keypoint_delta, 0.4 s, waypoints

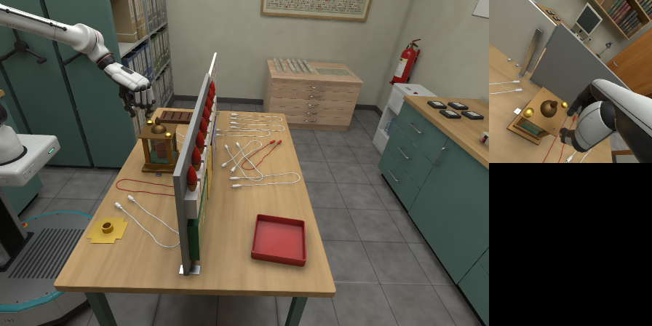R -375 488 1003, 2 100 -8, 100 -2 -3, 18, tips 22 38 176, 23 93 177, 9 62 104, -14 57 92, -30 56 84. Base. Camera 753, 3 57 82, 100 -6 0

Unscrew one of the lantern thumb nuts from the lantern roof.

R510477592494500495504500498t499497501i499505501m500500502r500500502l500500501 B500500500
